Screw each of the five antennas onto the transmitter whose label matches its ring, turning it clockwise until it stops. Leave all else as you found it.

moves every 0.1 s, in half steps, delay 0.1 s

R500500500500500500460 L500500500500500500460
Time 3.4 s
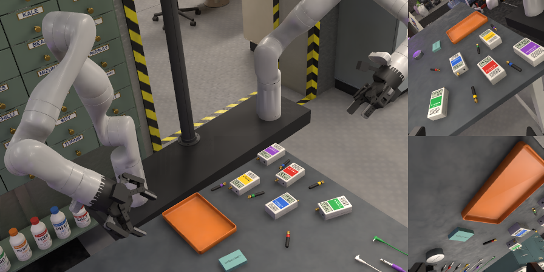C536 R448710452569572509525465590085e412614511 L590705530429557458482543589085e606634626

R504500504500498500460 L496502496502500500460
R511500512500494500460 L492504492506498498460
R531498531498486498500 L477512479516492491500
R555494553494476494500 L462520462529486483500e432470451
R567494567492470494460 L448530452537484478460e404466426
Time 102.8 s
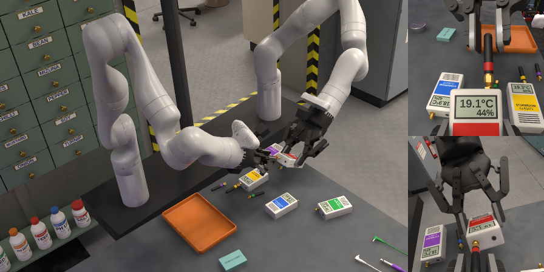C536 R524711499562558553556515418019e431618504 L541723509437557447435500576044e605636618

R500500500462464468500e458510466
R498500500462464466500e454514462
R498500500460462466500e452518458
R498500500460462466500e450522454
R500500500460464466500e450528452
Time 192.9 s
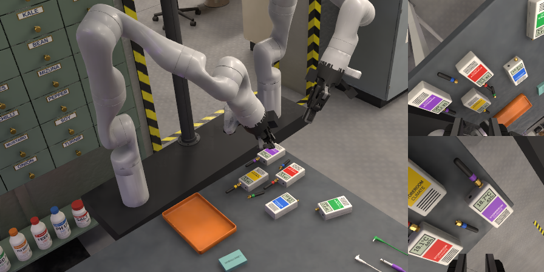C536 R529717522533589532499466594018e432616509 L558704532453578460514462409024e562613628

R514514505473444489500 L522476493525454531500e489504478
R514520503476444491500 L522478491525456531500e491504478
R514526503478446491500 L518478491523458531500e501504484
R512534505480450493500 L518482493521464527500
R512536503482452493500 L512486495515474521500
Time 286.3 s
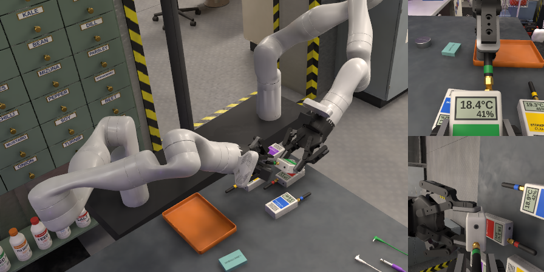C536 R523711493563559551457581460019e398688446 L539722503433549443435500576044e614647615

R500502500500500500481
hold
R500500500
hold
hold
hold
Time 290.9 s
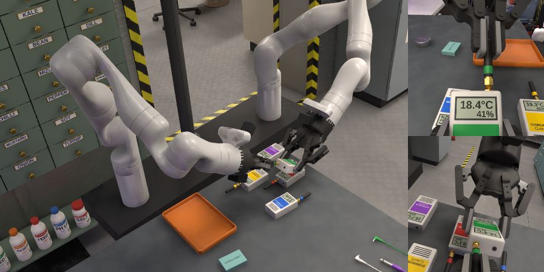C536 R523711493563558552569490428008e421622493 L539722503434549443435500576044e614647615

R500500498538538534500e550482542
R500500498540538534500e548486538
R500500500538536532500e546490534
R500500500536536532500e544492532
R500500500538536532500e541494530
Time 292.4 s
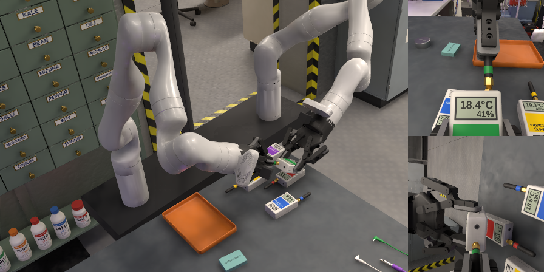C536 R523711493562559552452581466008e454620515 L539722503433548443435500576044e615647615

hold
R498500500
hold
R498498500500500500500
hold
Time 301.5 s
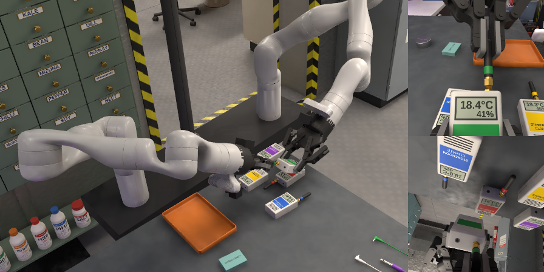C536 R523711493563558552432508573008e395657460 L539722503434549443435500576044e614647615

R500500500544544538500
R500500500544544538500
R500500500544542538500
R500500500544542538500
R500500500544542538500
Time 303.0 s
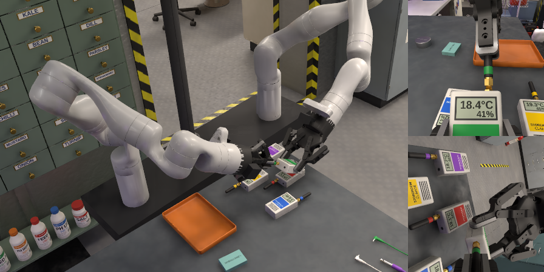C536 R523711493563558552565424507008e408631481 L539722503434549443435500576044e614647615

R500500500538536532500
R500500498536534532500
R500500500535534530500
R500500500535536530500
R500500500535534530500
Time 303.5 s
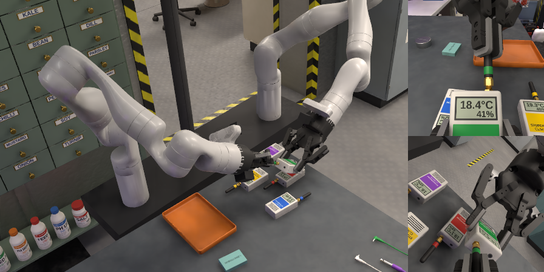C536 R523711493563558552578453458008e413626487 L539722503434549443435500576044e614647615

R500500500535534530500
R500502498537534530500e531484527
R500500500538536532500e546478538
R500500500540538534500e550478544
R500500500540538534500e550480544
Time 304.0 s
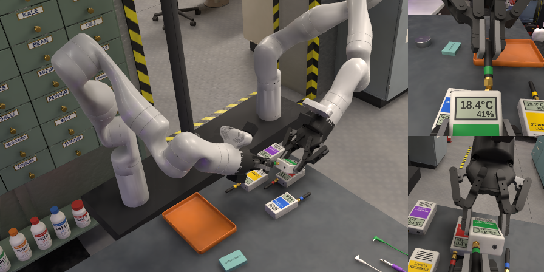C536 R523711493563558552565498424008e423621495 L539722503434549443435500576044e614647615

R500500500540538534500e550486538
R500500500538536534500e546488534
R500500500536534532500e544492532
R500500500535534530500e543494528
R500500500537536530500e541496528
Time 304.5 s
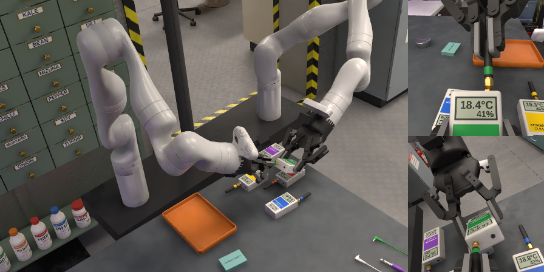C536 R523711493562558552528545415008e436619504 L539722503433549443435500576044e614647615

R500500500538536532500e539498526
R500500500535534530500e539500522
R500500498535534530500e541502522
R500502500535534530500e541504522
R500502500535534528500e541506520
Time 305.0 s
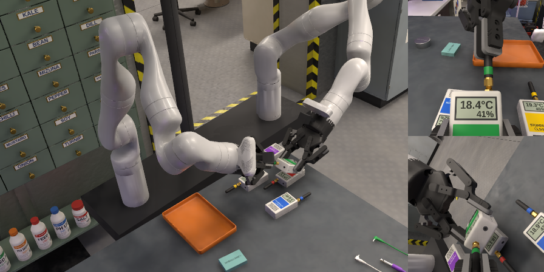C536 R523711493563559552484575435008e447619511 L539722503433549443435500576044e614647615

R500500500535534528500e541508518
R500500498533532528500e529506513
R500500500531528527500
R500500500521518515500
R500500500506506506500
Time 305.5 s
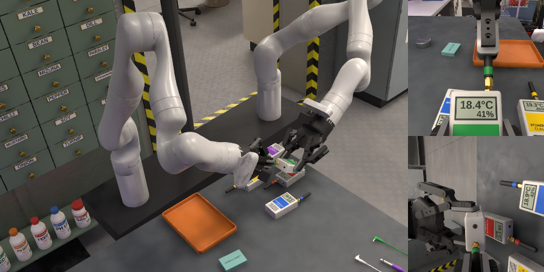C536 R523711493562558552449581471008e453620514 L539722503433549443435500576044e614647615

hold
hold
R500500498500500500511
hold
hold
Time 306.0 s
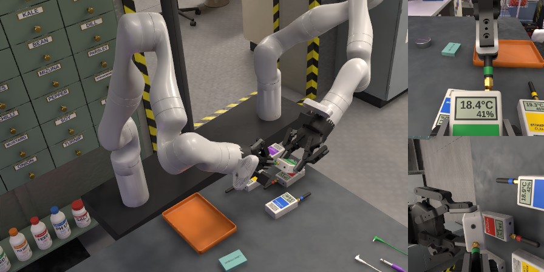C536 R523711493562558552448581472008e453620514 L539722503433549443435500576044e615647615

hold
hold
R500500502
R500500502494494494500
R500500502481482483500
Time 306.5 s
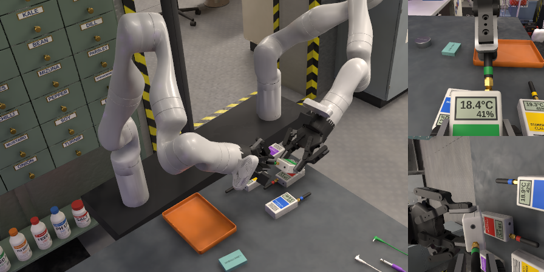C536 R523711493562558552450581470019e453620514 L539722503434549443435500576044e614647615

R500500500471472475500
R500500500465468472500e471494487
R500500500463466470500e457492480
R498498498463466470500e455494478
R500498500463466470500e457496478
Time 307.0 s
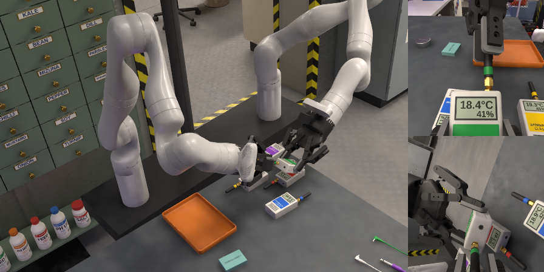C536 R523711493563558552486574434019e445619510 L539722503434549443435500576044e614647615

R498500498463466470500e459496478
R500500500463466470500e461500478
R500500500463466470500e459500476
R500500500463466470500e459502474
R498500498463466470500e459504472
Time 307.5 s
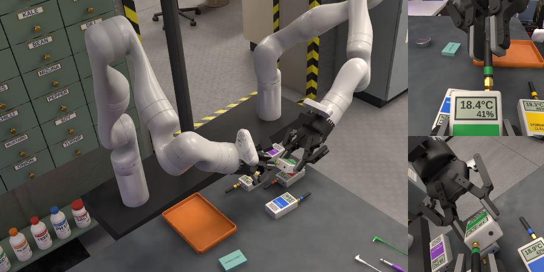C536 R523711493563558552531543415019e434619503 L539722503434549443435500576044e614647615

R498500500463464470500e457506470
R500500500460464468500e454510468
R500500500460462466500e450514464
R500500500460462466500e448518460
R500500500460464468500e448522458
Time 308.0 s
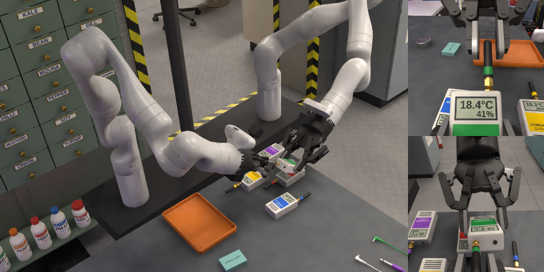C536 R523711493562558552567495426019e421622493 L539722503434549443435500576044e614647615

R500498500460464468500e448526458
R500498500462464468500e452528458
R500500500463466470500e464524468
R500500500463466470500
R500500502463464470500
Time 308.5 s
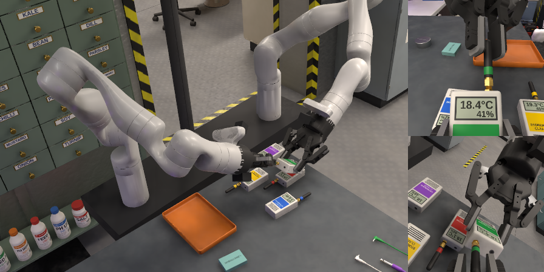C536 R523711493562559552578450463019e410629483 L539722503433549443435500576044e614647615

R498500498463466470500
R500500500462464468500
R500500502462462468500
R500500500460462466500
R500500500460462466500
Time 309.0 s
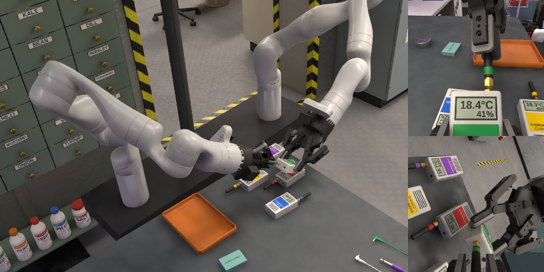C536 R523710493562558552561422514019e405634478 L539722503434549443435500576044e614647615

R500502498460464466500e479528473
R500500502458462466500e479528473
R498500502456460466500e481530475
R500500500456460464500
R500500500456460464500
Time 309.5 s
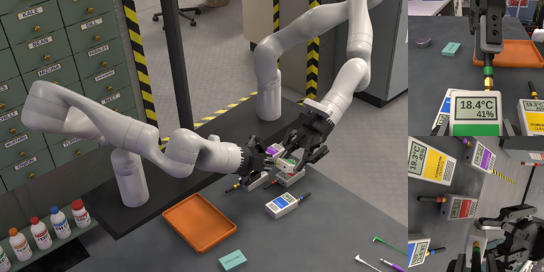C536 R523711493563559551519424563019e399642470 L539722503434549443435500576044e614647615

R500500500456458464500
R500500500456458464500
R500500498456460464500
R500500502456458464500
R500500500454458462500
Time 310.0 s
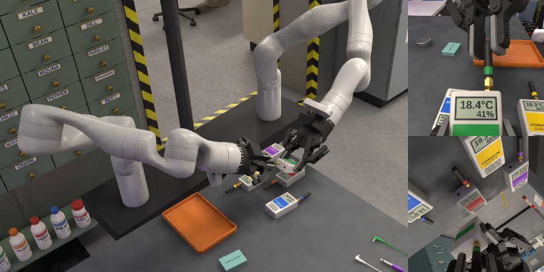C536 R523711493563559551471456585019e396650465 L539722503434549443435500576044e614647615

R502500500454458462500
R500500500454456462500
R500500500454456462500
R500500500454458464500
R500500502456458464500
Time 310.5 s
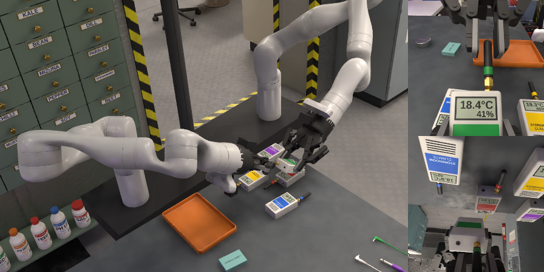C536 R523711493563558551431512571019e394661457 L539722503433549443435500576044e614647615

R500500500456458464500
R500500500456460464500
R502500502458460466500e507550476
R500502500458460466500
R500500500458460466500
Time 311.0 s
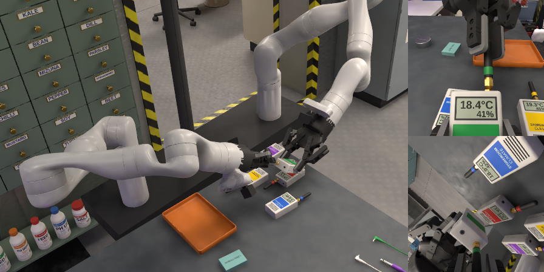C536 R523711493563558552425563520019e395677450 L539722503434549443435500576044e614647615

R500498502458462466500
R502500500458462468500
R500502500461464470500
R500500502465468472500
R498500500473474477500
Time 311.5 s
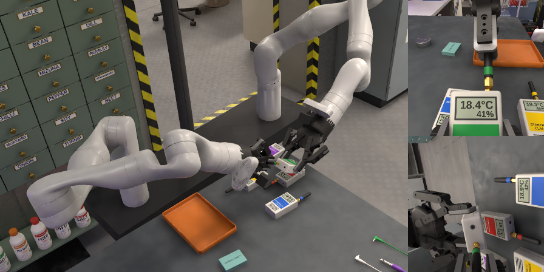C536 R523711493563558551451581468019e398688446 L539722503433549443435500576044e614647615

R502500500485486489500
hold
hold
R500500500502502500481
hold
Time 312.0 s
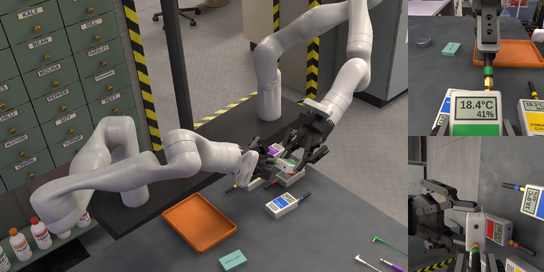C536 R523711493563558552457581461019e399689445 L539722503433549443435500576044e614647615

R498500500500500500500
hold
R500500500
hold
hold
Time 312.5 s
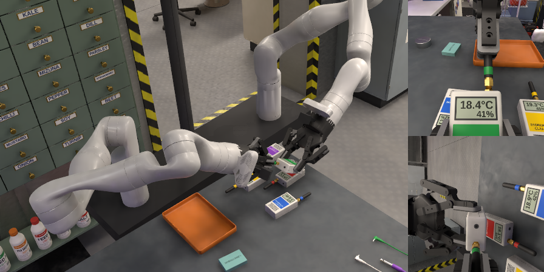C536 R523711493563558552457581461008e399690445 L539722503433549443435500576044e615647615

hold
R500500500506504506500
R500500500519516515500
R500500500529528525500
R500500500536536532500e485448517
R500500500540538534500e487446519
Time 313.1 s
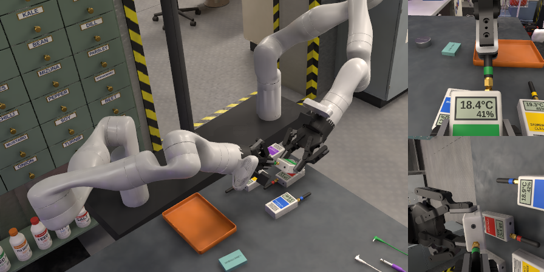C536 R523711493563558552441579482008e397683447 L539722503434549443435500576044e614647615

R500500500542538534500
R500500500542540534500
R500500500542540536500
R500500500542540536500
R500500500544542536500
